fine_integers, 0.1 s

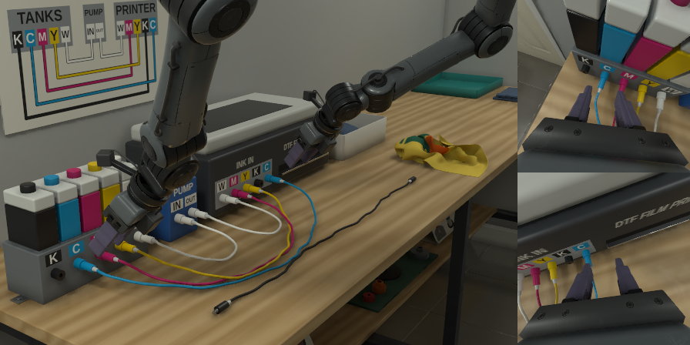R 507 -218 104, 63 -11 -77, -17 -98 0, 42. L 510 402 106, 63 11 -76, 17 -99 -1, 42. Base. Camera -313 1140 570, 54 -79 -30, -82 -57 0
50735,-21837,10380,28872,-2535,10519,4208,51030,40247,10578,-28815,-2434,-10525,4248,0,0,0

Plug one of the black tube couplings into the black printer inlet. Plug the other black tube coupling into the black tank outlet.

48703,-24866,10104,28070,-4837,10234,4208,48831,39103,10227,-28022,-4743,-10221,4248,14,0,-1
